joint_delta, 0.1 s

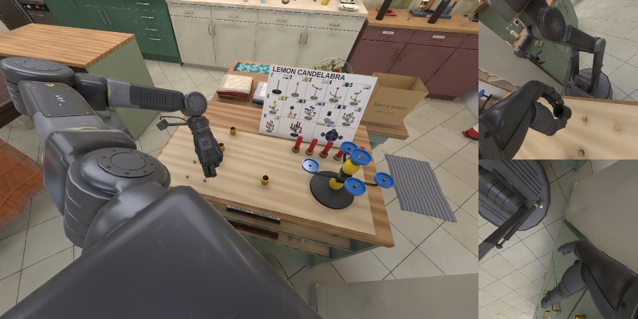R joints -32 12 0 117 1 -108 0, 38 -295 735, -86 -17 -48, 50 -10 -86, 96, tips 15 -12 123, 24 105 124, 6 106 125, -10 40 66, -21 39 60. L joints 53 94 -79 115 120 -70 -104, 214 372 934, 0 0 -100, 38 93 0, 24, tips 15 -27 124, 24 -66 125, 5 -66 125, -10 -41 58, -21 -41 53. Torso joints 371. Base. Head 44 53. Camera 42 53 1454, 43 41 -80, 69 -72 0

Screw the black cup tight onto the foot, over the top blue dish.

Rt500500500i499500500m500500500r500500500l499500501 L526468541530498536671485t503476492i498513496m500511496r500499499l500500499
